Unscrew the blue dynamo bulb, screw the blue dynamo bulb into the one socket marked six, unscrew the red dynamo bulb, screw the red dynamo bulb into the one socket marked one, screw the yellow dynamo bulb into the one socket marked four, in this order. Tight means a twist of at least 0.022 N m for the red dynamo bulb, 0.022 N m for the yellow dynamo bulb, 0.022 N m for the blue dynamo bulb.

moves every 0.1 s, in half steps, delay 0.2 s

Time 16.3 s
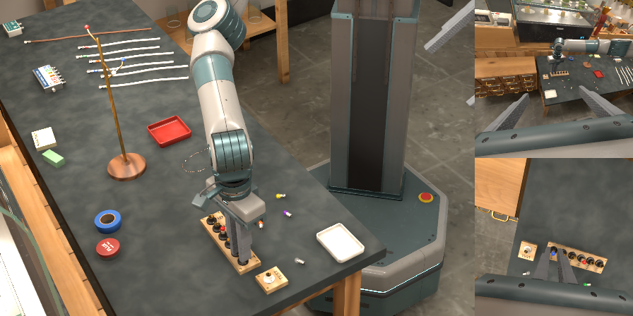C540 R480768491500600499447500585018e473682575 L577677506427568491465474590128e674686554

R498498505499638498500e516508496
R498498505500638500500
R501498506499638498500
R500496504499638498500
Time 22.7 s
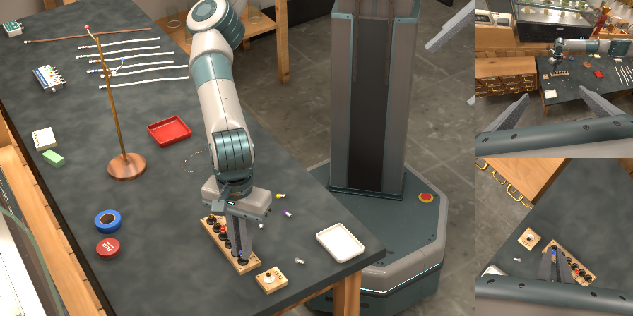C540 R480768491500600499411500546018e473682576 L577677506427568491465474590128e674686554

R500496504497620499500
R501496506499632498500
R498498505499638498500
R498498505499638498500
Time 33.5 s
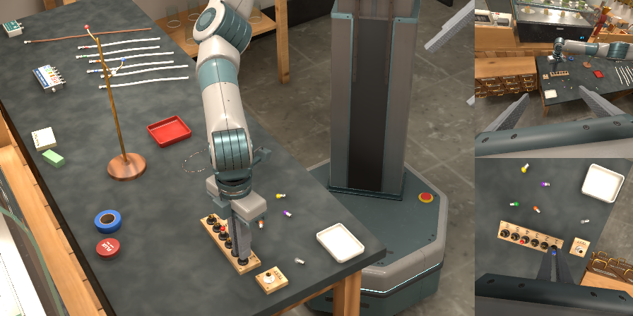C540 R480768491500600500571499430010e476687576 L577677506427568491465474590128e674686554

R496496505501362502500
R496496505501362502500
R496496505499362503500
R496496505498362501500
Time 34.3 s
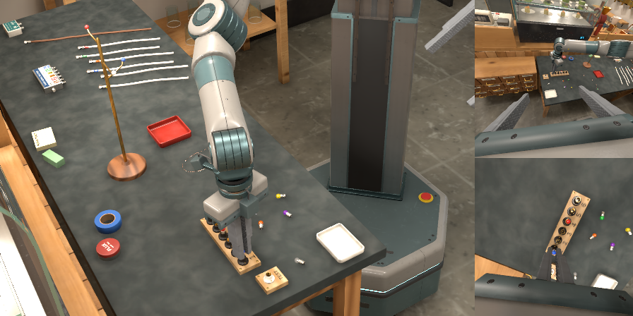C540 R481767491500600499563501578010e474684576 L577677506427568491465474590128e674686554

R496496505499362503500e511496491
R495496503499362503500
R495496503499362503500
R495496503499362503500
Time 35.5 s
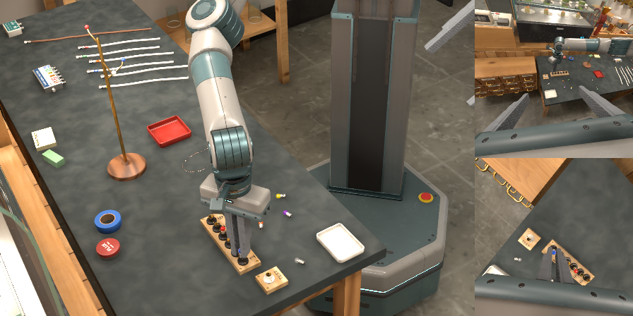C540 R480766491500600499411500546010e472681575 L577677505427568491465474590128e674686554

hold
hold
R501498506
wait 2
R500496504
hold
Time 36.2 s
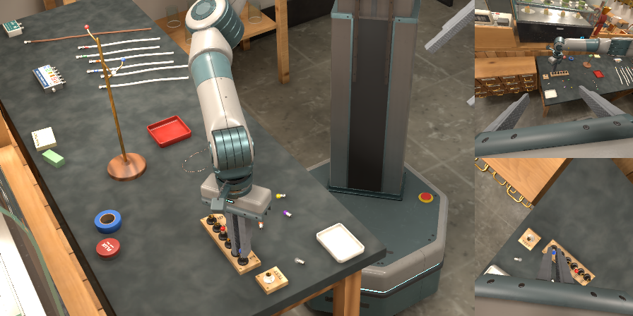C540 R480767491500600499411500546010e472681575 L577677505427568491465474590128e674686554

hold
R500480504
R496466509
R484462529
R469472556
R450486587499500498500
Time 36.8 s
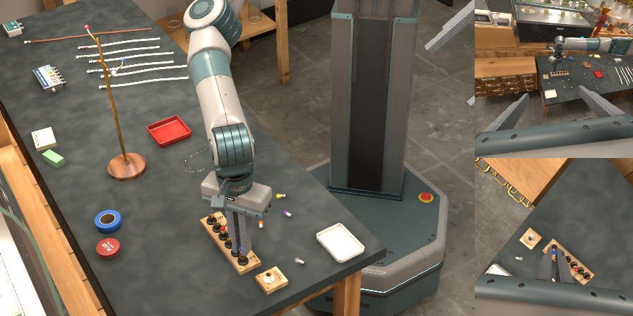C540 R480764491499600499411500546010e471680576 L577677505427568491465474590128e674686554

R439494605
R435498614e384528592
R440500609e404524586
R450506595
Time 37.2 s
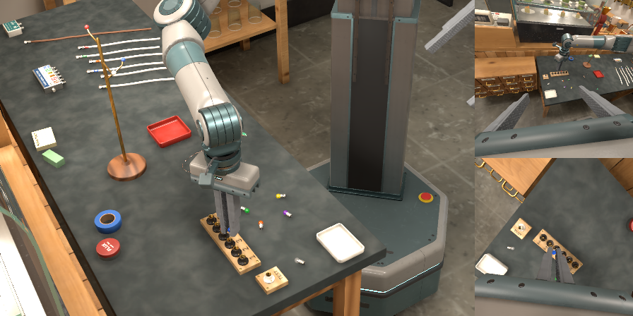C540 R473761503499600498411500546010e452683587 L577677506427568491465474590128e674686554

R462514572503498498500
R477522545
R489526522
R498520508
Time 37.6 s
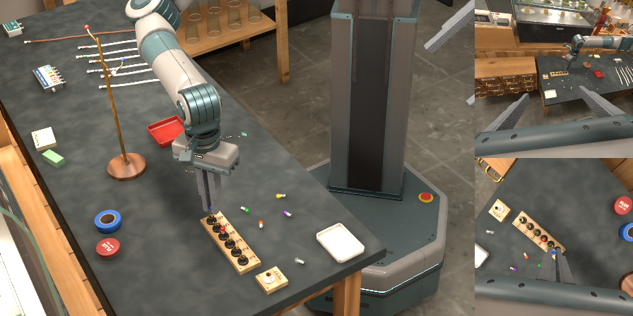C540 R464762520500600498411501545010e436686601 L577677506427568491465474590128e674686554

hold
hold
hold
R499498503
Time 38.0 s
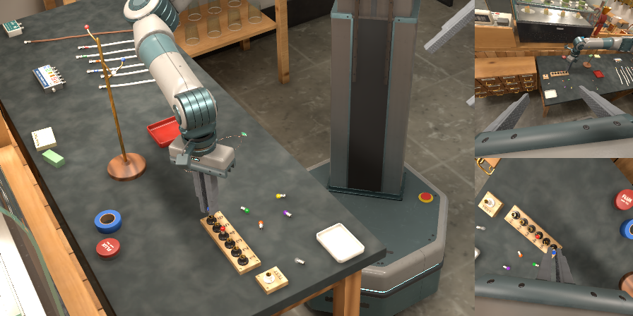C540 R463765522500600499411501545010e435688603 L577677505427568491465474590128e674686554

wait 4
R500498500
hold
R500498500
hold
hold
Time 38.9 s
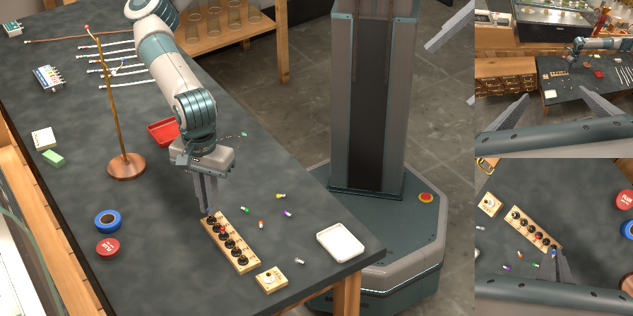C540 R463766522500600499411501545010e436688603 L577677506427568491465474590128e674686554

hold
R500500500
R500504500
R501508502
R501508502
R499508503
hold
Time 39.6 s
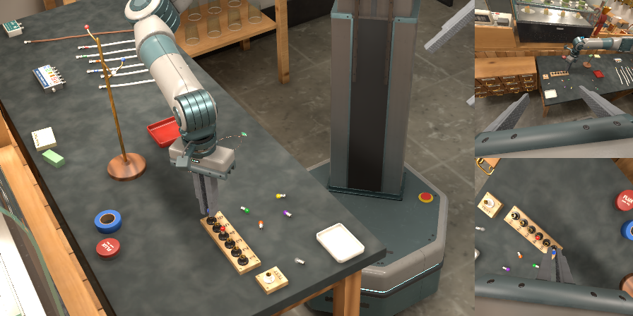C540 R463766521500600499411501545010e436688603 L577677506427568491465474590128e674686554

hold
hold
hold
hold
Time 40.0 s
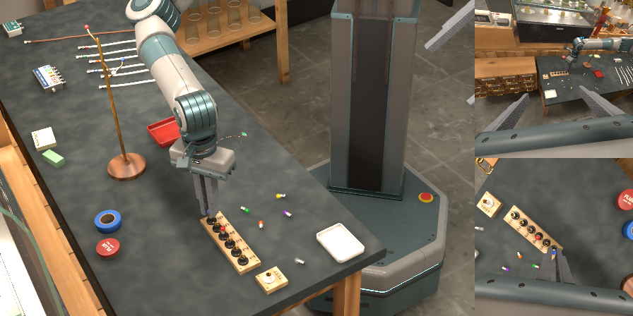C540 R463767522500600499411501545010e436688602 L577677506427568491465474590128e674686554

hold
hold
hold
R499504503
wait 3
R499500503
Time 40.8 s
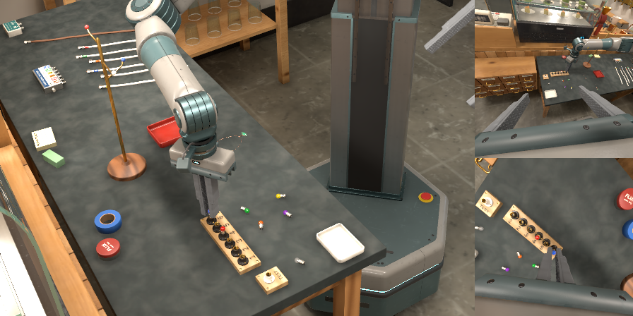C540 R463767522501600500411501545010e436689602 L577677506427568491465474590128e674686554

hold
hold
R499500503499546498500
R499502503499594498500
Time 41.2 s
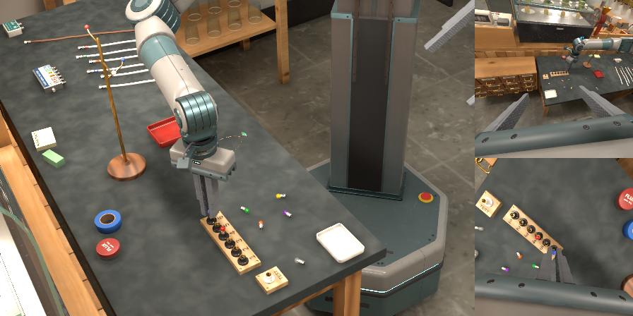C540 R463767522500600499411501545010e436689603 L577677506427568491465474590128e674686554

R499502503500628500500
R500502500500638500500e521530500
R500502500500640500500
R500500500499640498500
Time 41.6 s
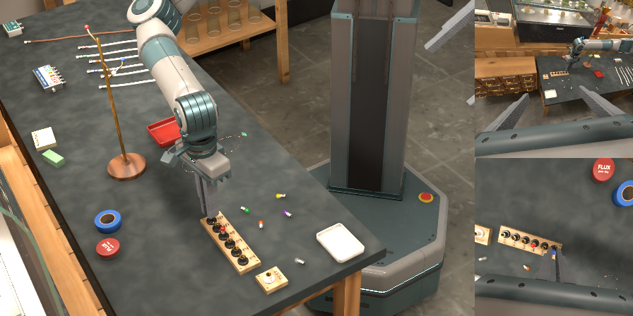C540 R463767522500600499446501584010e437691603 L577677506427568491465474590128e674686554

R500500500499640498500
R500500500499640498500
R500500500499640498500e524532502
R500500500499640498500
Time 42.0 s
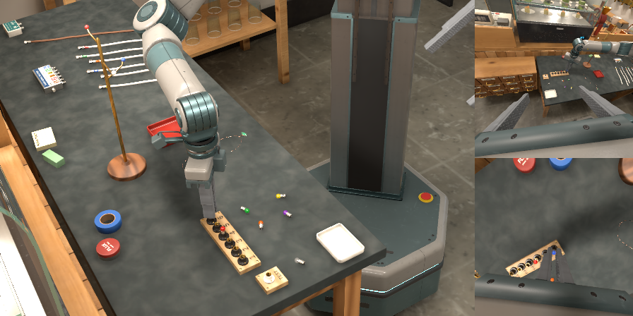C540 R463767522500600500526500597010e439695604 L577677506427568491465474590128e674686554

R499500498499640498500
R497500499499640498500
R497500499500640500500e531532501
R497500499500640500500
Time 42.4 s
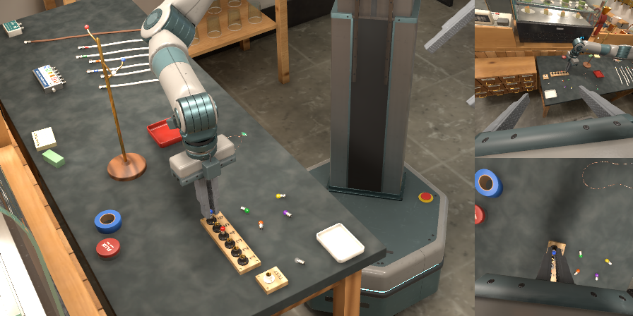C540 R463768522500600500589500546010e443700605 L577677506427568491465474590128e674686554

R497500499500640500500
R497500499498640501500
R497500499498640501500e539534501
R497500499498640501500
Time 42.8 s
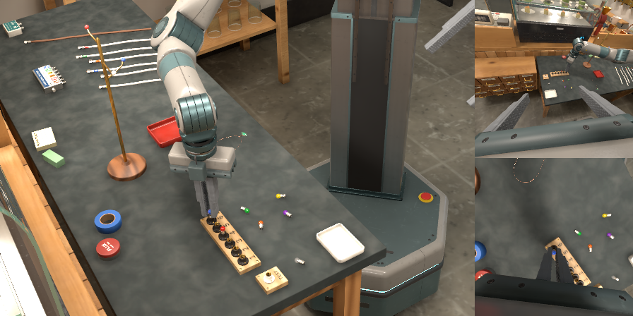C540 R463768522501600500594500465010e447706605 L577677506427568491465474590128e674686554

R497500499499640498500
R497500499499642498500
R497500499499642498500e548532496
R498500501500640500500
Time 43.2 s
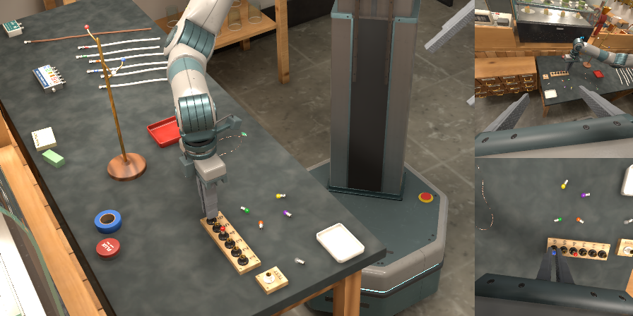C540 R463768522501600500537500407010e454711606 L577677506427568491465474590128e674686554

R498500501500640500500
R498498501500632500500
R498498501500594500500
R498498501500550500500
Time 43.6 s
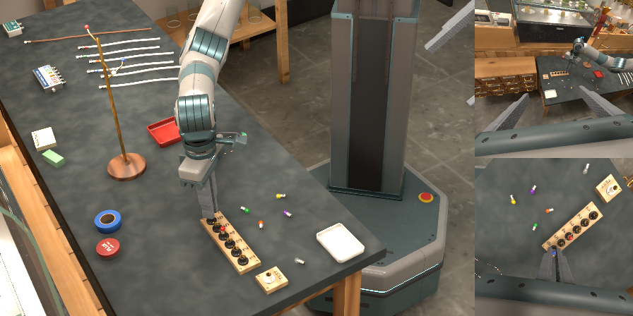C540 R463768522501600500455500411010e462717606 L577677506427568491465474590128e674686554

hold
hold
hold
R498498501498498501508
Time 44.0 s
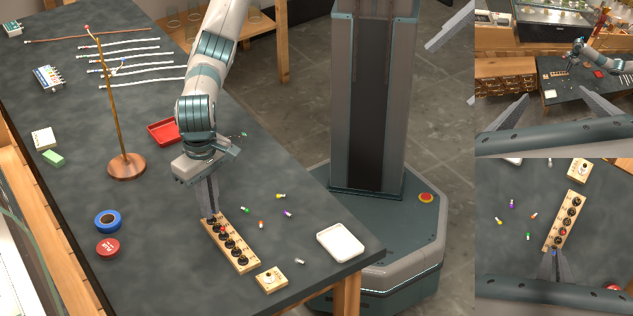C540 R463768522501600500430501429010e466719605 L577677506427568491465474590128e674686554

R498498501498488501500e486492499
R498498501498452501500e444468502
R498496501498410501500e404438501
R497498502500380500500e402428497
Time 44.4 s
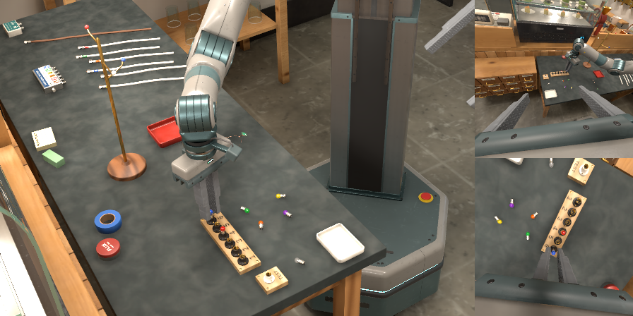C540 R463768522500600499433500426018e465719605 L577677505427568491465474590128e674686554

R497500506500368500500
R498500505501364497500
R499496503499362498500
R501496502499360498500
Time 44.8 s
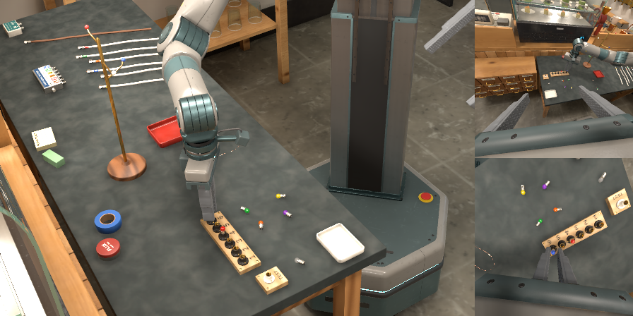C540 R463768522499600500496499400018e450709606 L577677506427568491465474590128e674686554

R501496502500360500500
R499498503500362500500
R499496503500362500500
R499498503500362500500
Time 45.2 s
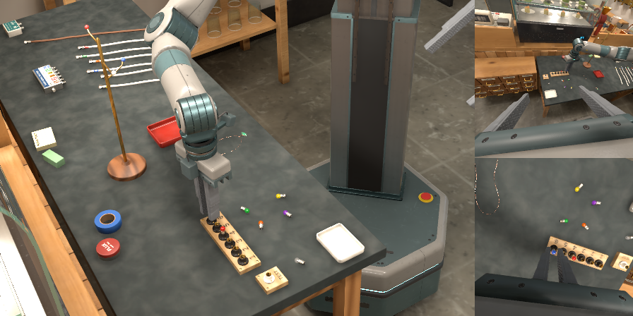C540 R463768521500600500572500431018e444703605 L577677506427568491465474590128e674686554

R499498503500362500500
R501498502499362498500e490478494
R501498502499362498500
R499496503498362501500
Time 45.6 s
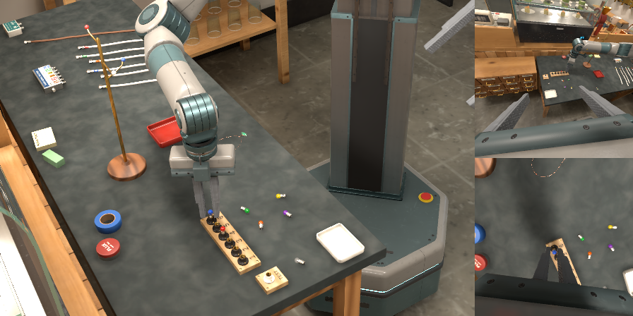C540 R463768521500600500600500507018e440697604 L577677506427568491465474590128e674686554

R499496503498362501500
R499498503498360501500
R501498502500360500500
R499498503500362500500
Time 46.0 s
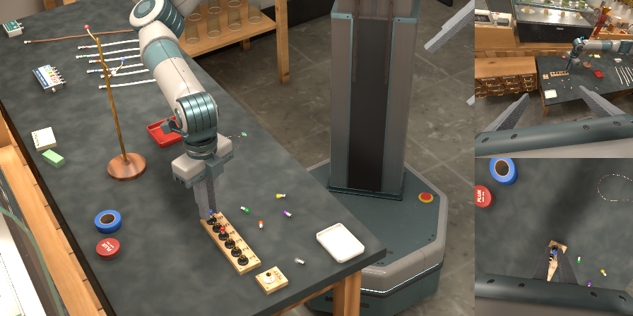C540 R463768522500600499562501578018e438693604 L577677506427568491465474590128e674686554

R499496503500362500500
R499498503500362500500
R501498502498362501500
R501498502498362501500
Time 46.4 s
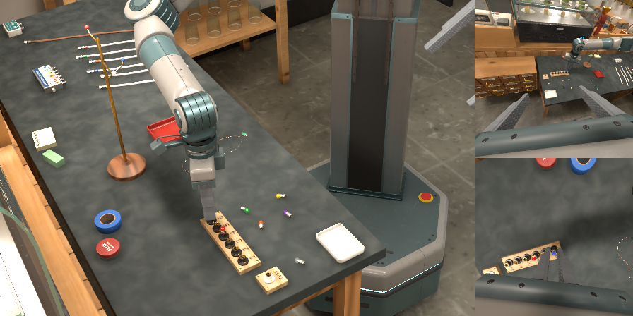C540 R463768522500600499483501599018e436688603 L577677506427568491465474590128e674686554

R499498503498368501500
R499496503501408502500
R499498503501452502500
hold
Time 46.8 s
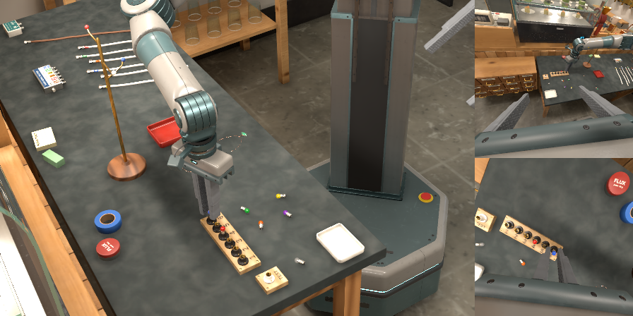C540 R463768522501600498417501556018e434684602 L577677506427568491465474590128e674686554

hold
hold
R499498503500500500497
hold
R499498503500500500497
